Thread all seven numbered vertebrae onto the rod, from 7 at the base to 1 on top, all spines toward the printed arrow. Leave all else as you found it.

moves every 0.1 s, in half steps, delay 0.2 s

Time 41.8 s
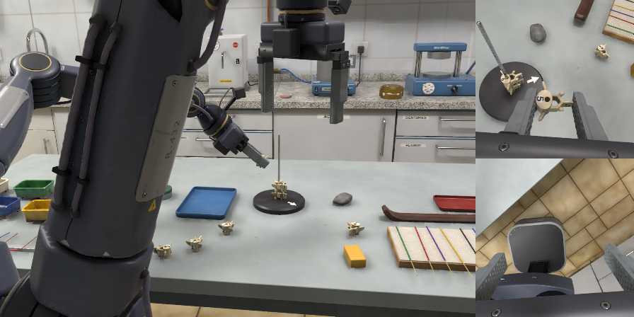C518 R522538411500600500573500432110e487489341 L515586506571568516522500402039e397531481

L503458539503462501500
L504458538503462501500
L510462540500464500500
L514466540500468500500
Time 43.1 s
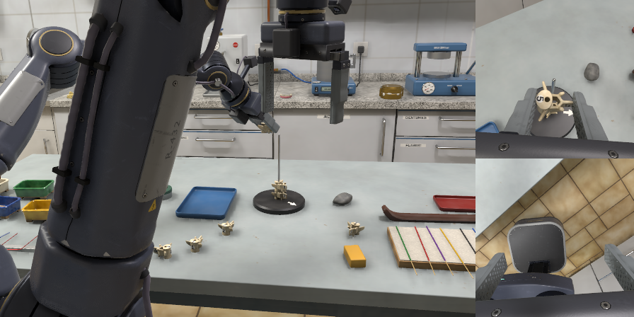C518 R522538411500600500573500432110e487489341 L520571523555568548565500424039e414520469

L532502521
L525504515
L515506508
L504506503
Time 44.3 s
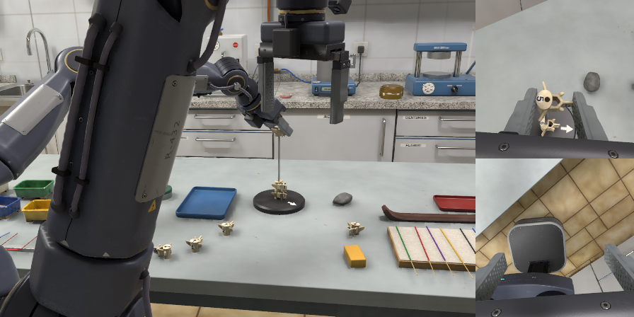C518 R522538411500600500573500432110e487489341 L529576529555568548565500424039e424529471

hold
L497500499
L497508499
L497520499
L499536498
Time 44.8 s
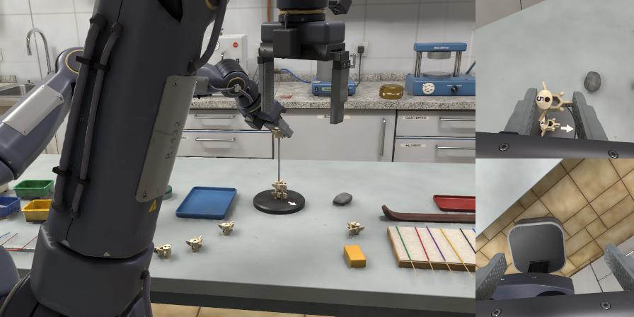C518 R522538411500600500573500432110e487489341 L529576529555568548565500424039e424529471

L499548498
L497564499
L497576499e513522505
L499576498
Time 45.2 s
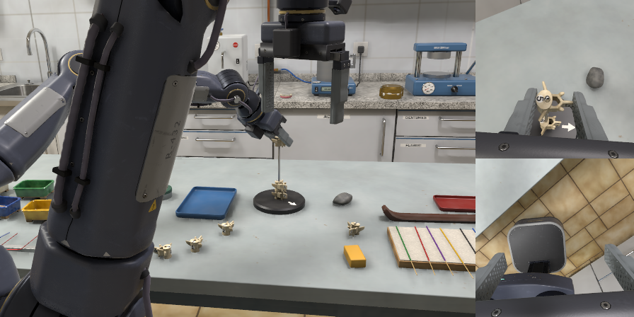C518 R522538411500600500573500431110e487489341 L529584529555568548565500424039e424531472

L499568498
L498558496
L496544497
L497526499
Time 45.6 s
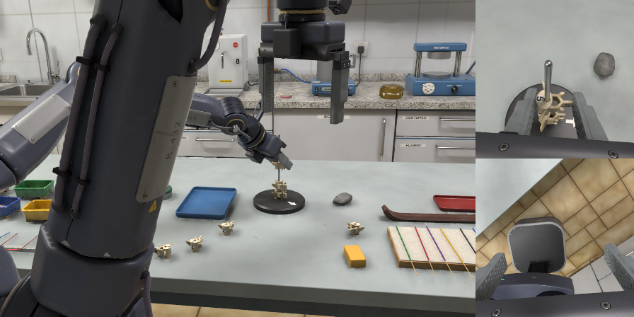C518 R522538411500600500573500432110e487489341 L529599529555568548565500424039e427536473

L497514499500500500514
hold
hold
hold
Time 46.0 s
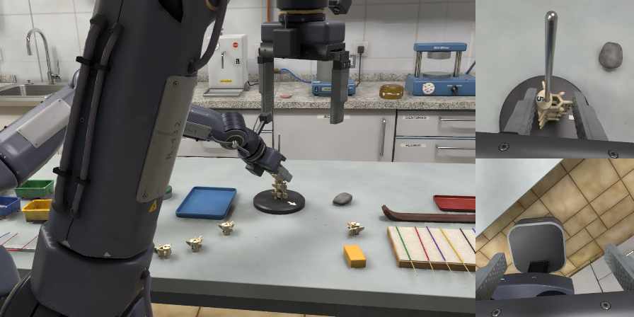C518 R522538411500600500573500431110e487489341 L529607529556568548565500424039e428538473

L499498498
hold
hold
hold
L486496489
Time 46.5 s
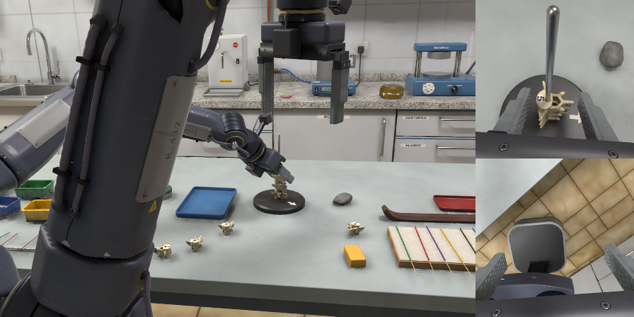C518 R522538411500600500573500432110e487489341 L529607529555568548565500424053e428539473

L474492477500502500500
L462486465500510500500
L454486458500520500500
L455490459500528500500
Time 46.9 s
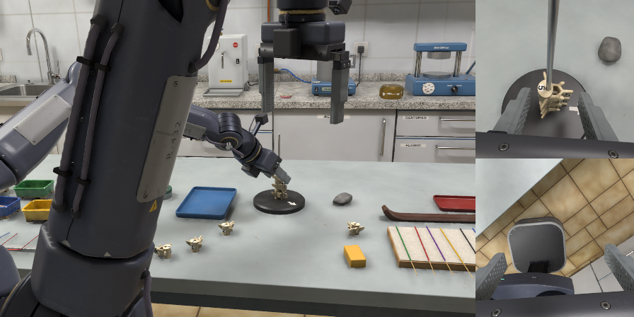C518 R522538411500600500573500432110e487489341 L525606526556568547564500423053e426535473

L461492463498536501500
L464494466498538501500
L463492469500540500500
L464492466500540500500
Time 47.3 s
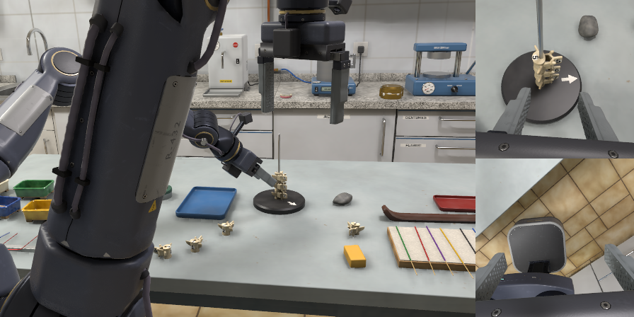C518 R522538411500600500573500431110e487489341 L516604518565569533546500411053e413530477

L464494466500540500500
L464494466499542498500
L462494467499542498500
L462494467499540498500
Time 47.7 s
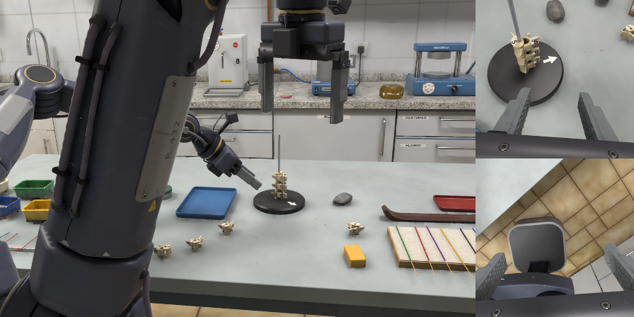C518 R522538411500600500573500432110e487489341 L509603511571569514519501402053e396538485

L464494466500540500500
L464496466500540500500
L463498464498540501500
L463498464498540501500
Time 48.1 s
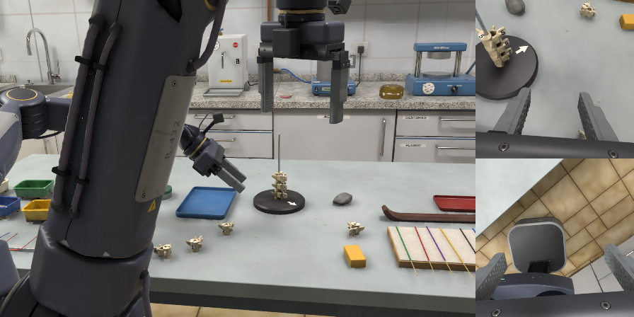C518 R522538411500600500573500432110e487489341 L501602505573568493490501401053e384550489

L464498466500540500500
L462502467500540500500
L463504464500540500500
L462504465500540500500
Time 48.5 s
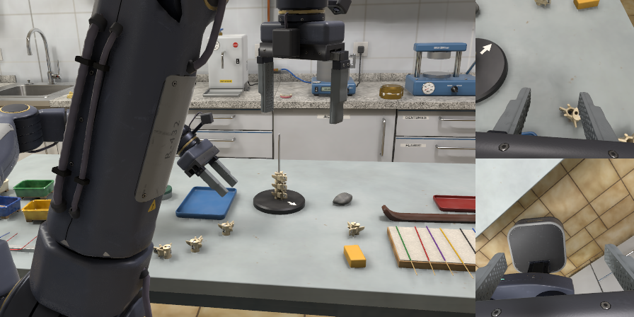C518 R522538411500600500573500432110e487489341 L493602498567568472461500408053e379559490

L464504466498538501500
L462506467498540501500
L464506466500540500500
L465506468500538500500
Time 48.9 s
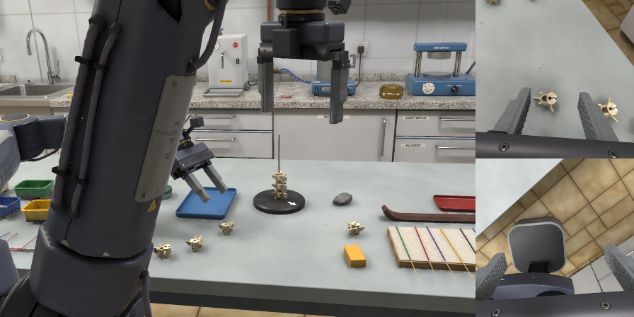C518 R522538411500600500573500432110e487489341 L485603491556568453436500423053e378564491

L464508466500540500500
L462510467500540500500
L462512467500540500500
L463512469501538502500
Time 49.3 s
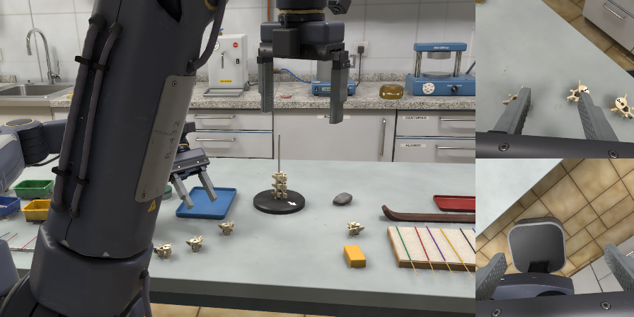C518 R522538411500600500573500432110e487489341 L478605484541568439417500445053e380567491

L463514469501540502500
L463512469500540500500
L463512469500538500500
L463512469501538502500
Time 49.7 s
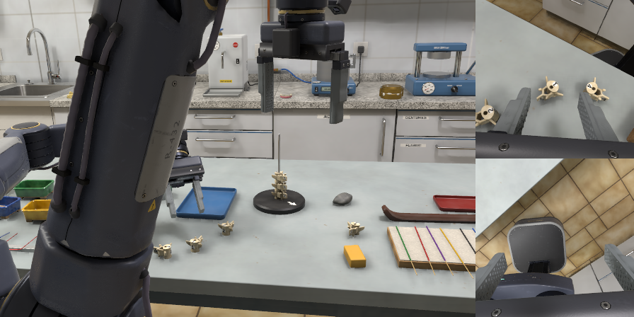C518 R522538411500600500573500432110e487489341 L470608478522568430404500471053e383569491

L463514469501540502500
L464514470500540500500
L467512471498536501500
L475508479500526500500
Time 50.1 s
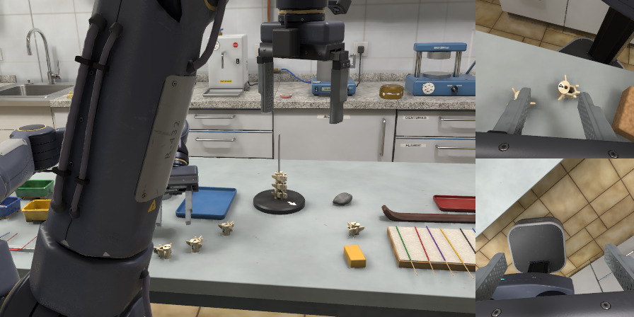C518 R522538411500600500573500431110e487489341 L462611472500568427400500499053e386570491

L482504484500518500500
L489500492500510500500
hold
hold
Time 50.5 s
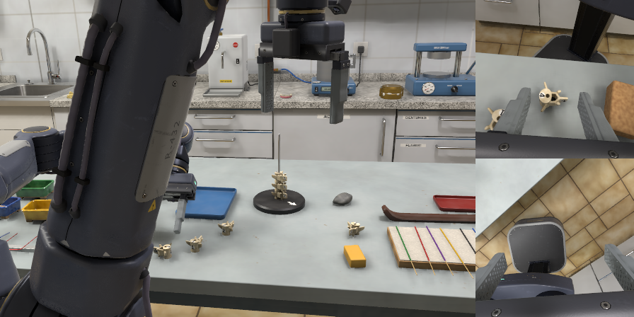C518 R522538411500600500573500432110e487489341 L457613468488568428401500517053e388571491

L499508494
L499520489
L497534484
L498542481500500500460
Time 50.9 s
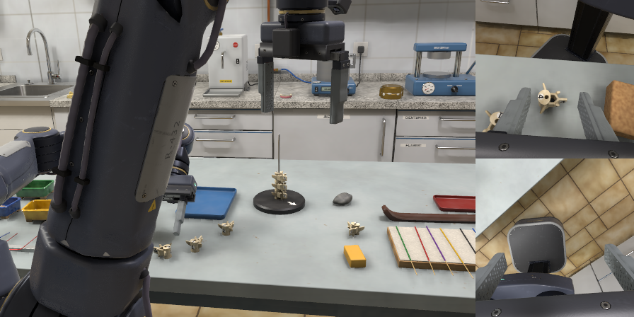C518 R522538411500600500573500432110e487489341 L457614467487568428402500518053e388572491

L496538482500500500460
L499526487500500500460
L499512494502500499460
L500508496503500501490
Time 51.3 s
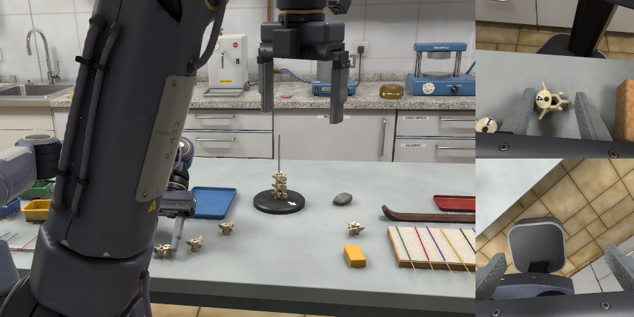C518 R522538411500600500573500431110e487489341 L456622464487568427402500518040e388576491

L500508496503500501490
L500508496500500500490
hold
hold
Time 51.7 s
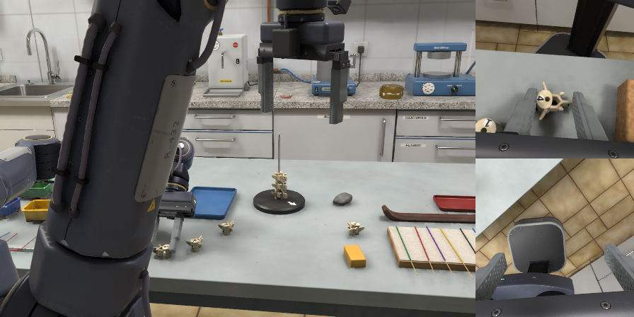C518 R522538411500600500573500432110e487489341 L456622464487568428402500518039e388576491

hold
L500508496503500501500
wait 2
L500492496502498499500
L501476497502496499500
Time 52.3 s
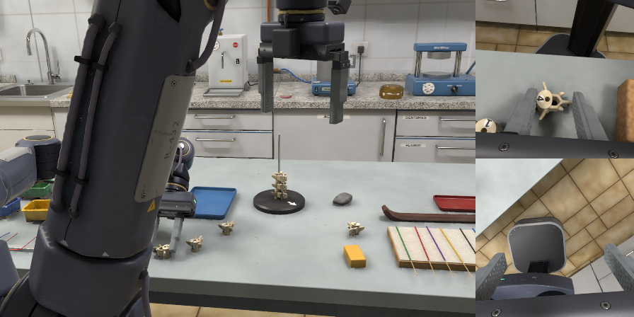C518 R522538411500600500573500431110e487489341 L457622464487568428402500518039e388576491

L506452504502488499500
L514440511500480500500
L522446519500472500500
L528458522498464501500
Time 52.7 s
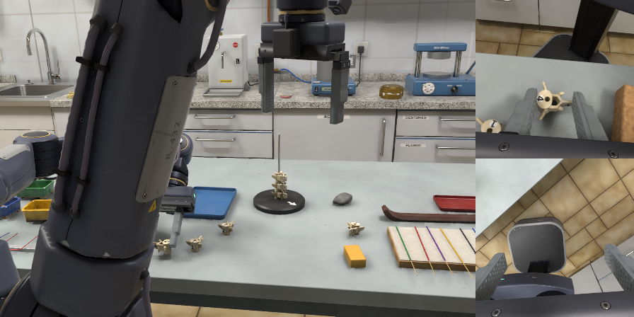C518 R522538411500600500573500431110e487490341 L457617464490568428401500514039e387573491

L532466525500460500500
L531470530500460500500
L533470529499460498500
L533472529500460500500
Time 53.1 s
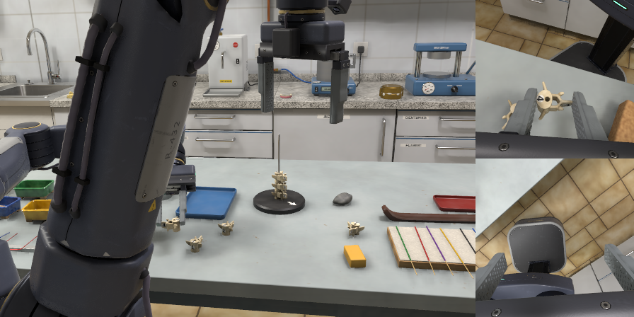C518 R522538411500600500573500432110e487489341 L463608469507568427401499490039e383568491

L533474529502460499500
L534474530502458499500
L534474530500460500500
L537472531500460500500
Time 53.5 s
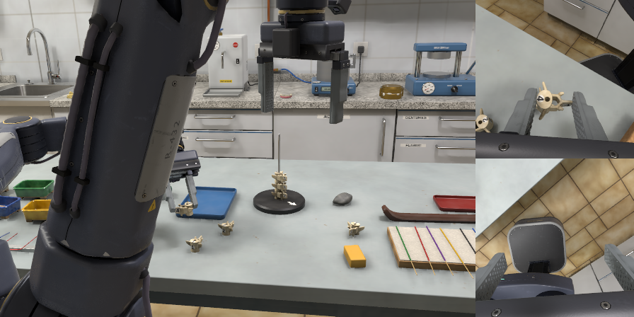C518 R522538411500600500573500432110e487489341 L470602476528568433408500461039e379565491

L537474531500460500500
L535476532502460499500
L534476530501460497500
L534476530499460498500
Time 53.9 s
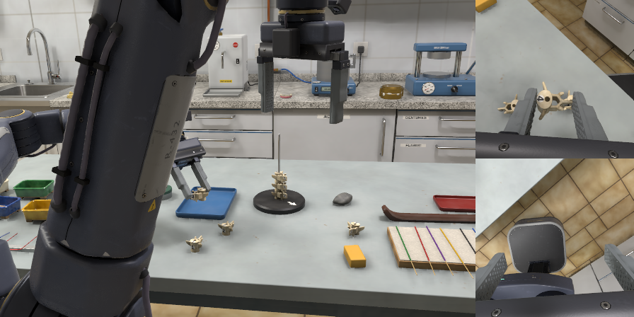C518 R522538411500600500573500431110e487489341 L478597483546568443423499436039e377561490

L535476532500458500500
L535476532502460499500
L535476532502460499500
L532476531500460500500
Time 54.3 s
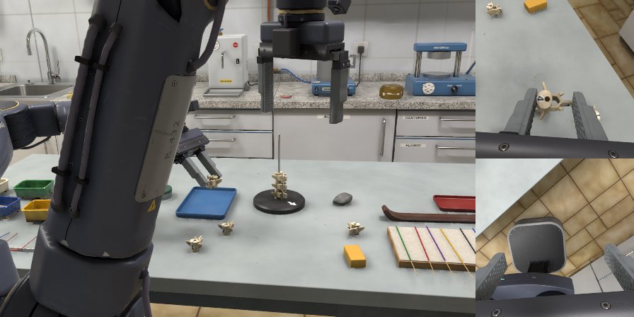C518 R522538411500600500573500432110e487489341 L485592490561568459445499416039e375556489

L535476532500460500500
L535476532502460499500
L535476532502460499500
L532474531500460500500
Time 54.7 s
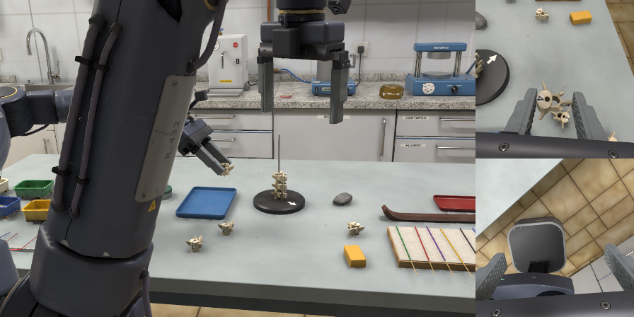C518 R522538411500600500573500432110e487489341 L493587497570568479472499404039e376548488

L532476531500460500500
L533478533502460499500
L533478533502460499500
L532476531501460502500
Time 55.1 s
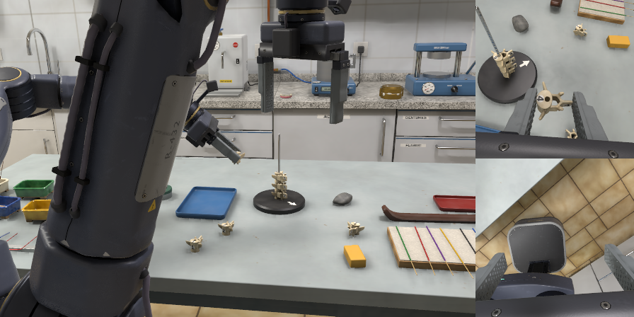C518 R522538411500600500573500432110e487489341 L500583504573568500501499400039e382537485

L532476531501458502500
L532476531500460500500
L531476534500460500500
L531478534500460500500
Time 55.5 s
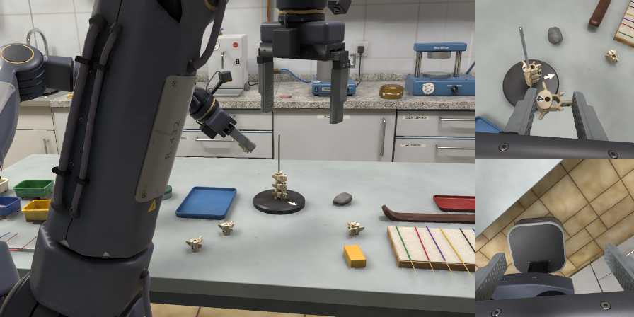C518 R522538411500600500573500431110e487489341 L508578512569569522530500405039e392526479

L533478533502462499500
L533480533502466499500
L531484528502476499500
L522490519500486500500
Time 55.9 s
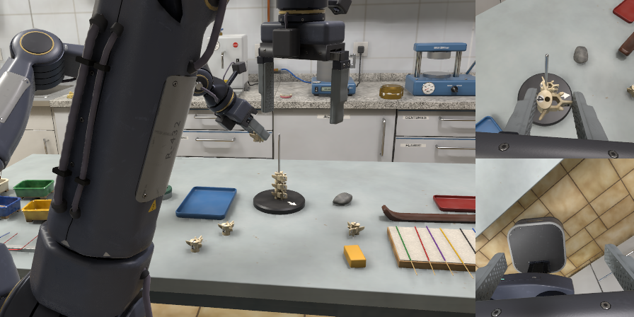C518 R522538411500600500573500432110e487489341 L515574519561568540555500417039e405520473

L511494508
hold
L497498499
hold
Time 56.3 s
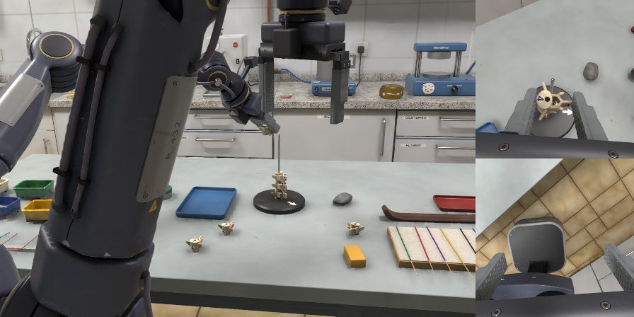C518 R522538411500600500573500432110e487489341 L520571524556568547565500424039e413522471

L500498500
L511496506502500499500
L526492512
L533494518501500497500
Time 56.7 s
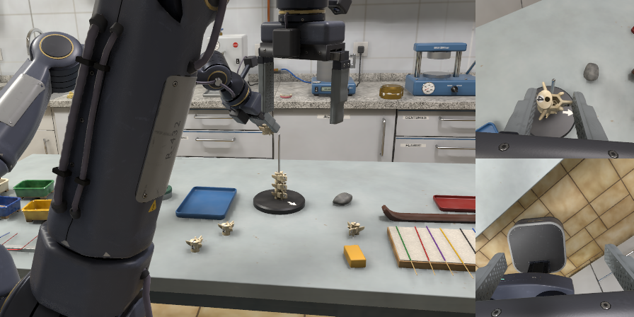C518 R522538411500600500573500431110e487489341 L520571524556568547565500424039e413522471

L531498519
L522502514
L512504507502500499500
L504506503
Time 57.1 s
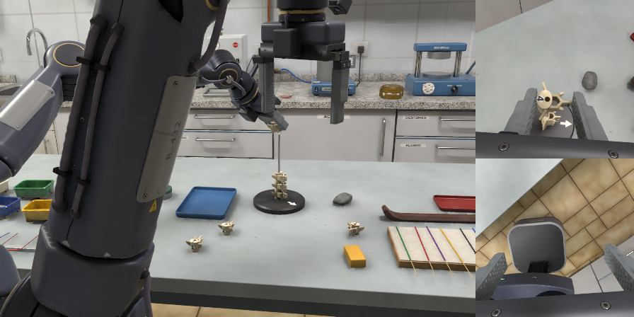C518 R522538411500600500573500432110e487489341 L526571528556568547565499424039e420527472

L500506500
L499508498
L499510498
L497510499
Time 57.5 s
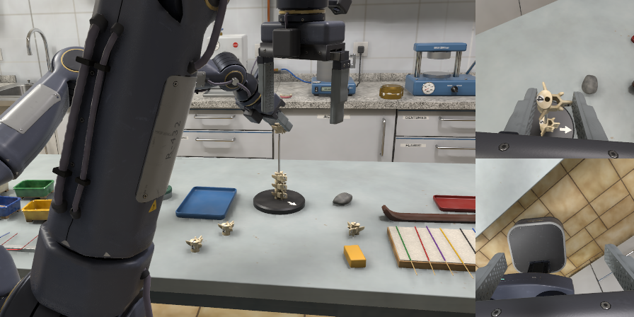C518 R522538411500600500573500432110e487489341 L528572529557567548565500424039e422529472

L497510499
L497508499
hold
L499498498
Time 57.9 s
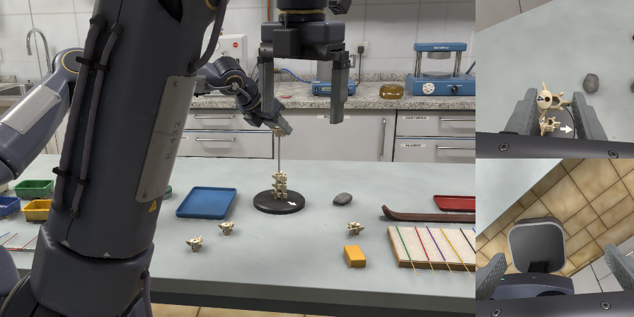C518 R522538411500600500573500431110e487489341 L528575529557567548565500424039e422530472

hold
hold
L499506498
L499516498
L499528498
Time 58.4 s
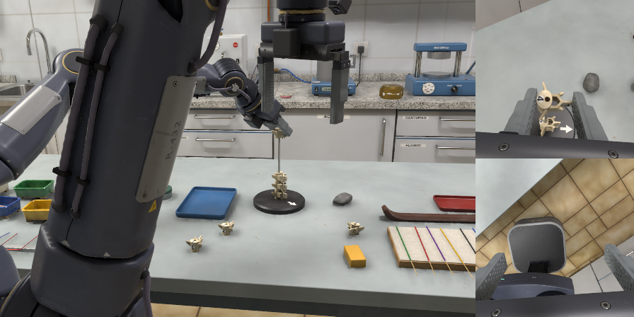C518 R522538411500600500573500432110e487489341 L528575529557567548565500424039e422530472

L497538499
L497552499
L499560498
L499560498e512516501
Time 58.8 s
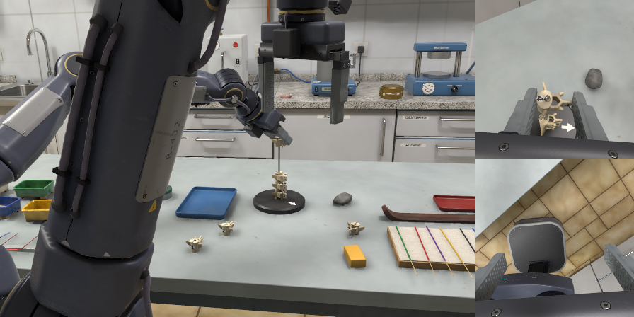C518 R522538411500600500573500432110e487489341 L528582529557567548565500424039e422532473

L498554496
L498544496
L499536498
L497522499
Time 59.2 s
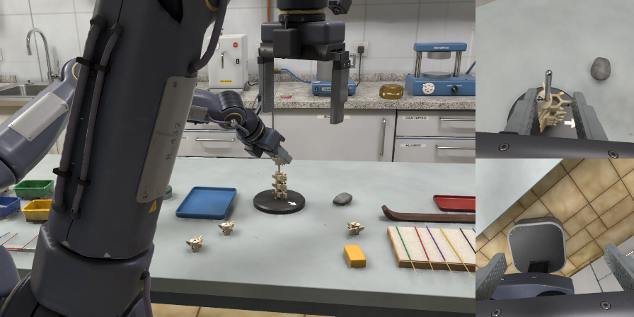C518 R522538411500600500573500431110e487490341 L528595529557567548565500424039e424534474

L497510499500500500514
hold
L499500498
hold
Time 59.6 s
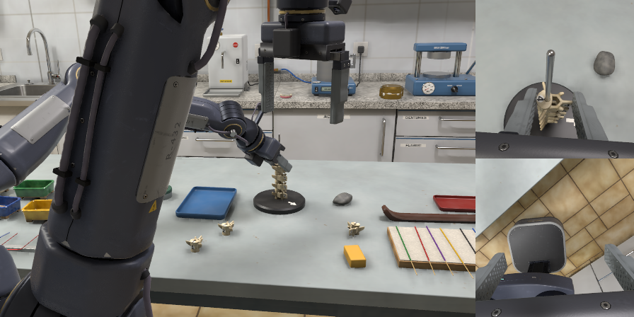C518 R522538411500600500573500432110e487490341 L528599529557567548565500424039e425537474

hold
hold
hold
hold
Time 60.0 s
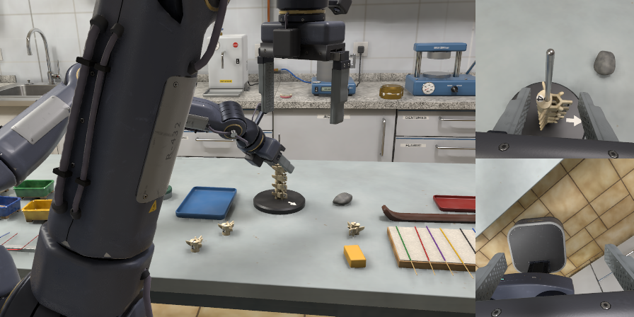C518 R522538411500600500573500432110e487490341 L529600529556567548565500424053e425537474

L488494488502500499504
L477492475
L474490455500500500500
L486492436
L513498428
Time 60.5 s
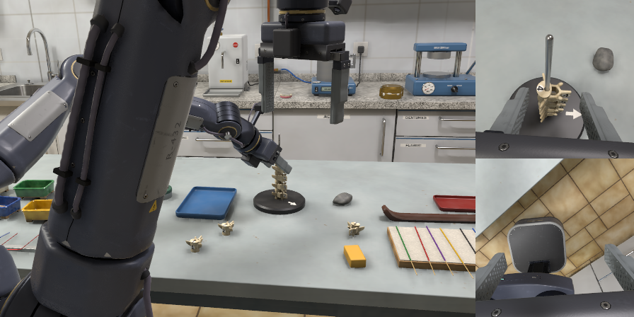C518 R522538411500600500573500431110e487490341 L526599526557567548565500424057e423533473

L543508427500498500500
L566518429
L575520434499498503500
L577522438499498503500
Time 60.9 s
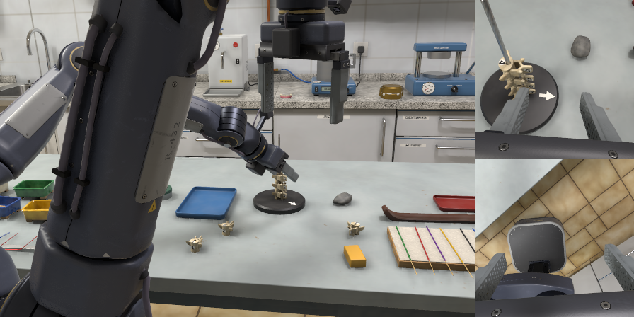C518 R522538411500600500573500431110e487490341 L531599511556567549565500424057e426527468

L576524440
L578530440500498500500
L575530443
L574532441500498500500
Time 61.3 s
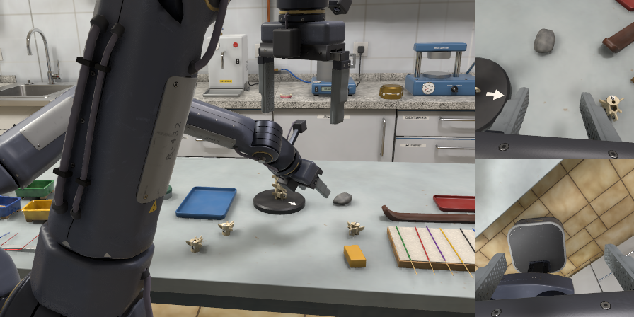C518 R522538411500600500573500432110e487490341 L547605498555568549566500425057e441534461

L565530450
L548522462500498500500
L530512475
L514504487
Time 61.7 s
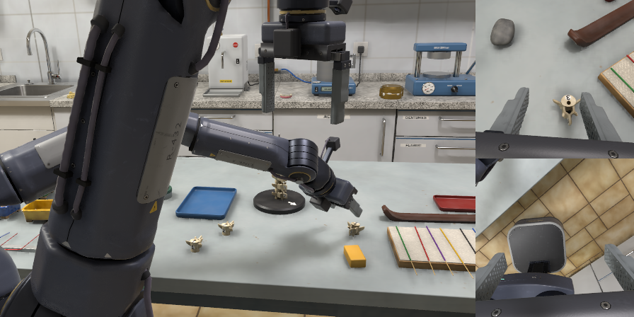C518 R522538410500600500573500431110e487490341 L562612486554569549568500426057e455547451

hold
hold
hold
hold
hold
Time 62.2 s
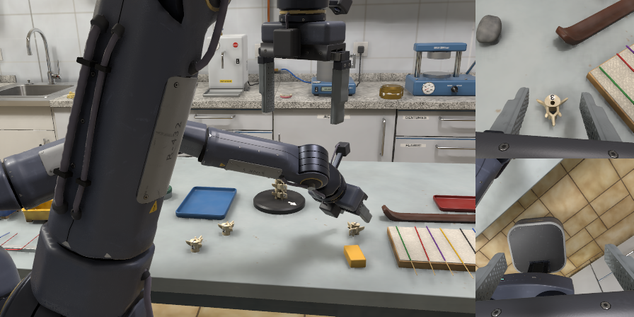C518 R522538410500600500573500431110e487490341 L566613484553568550568500427057e459552447

hold
L496498502
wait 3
L498506501
L502518504
L504532509
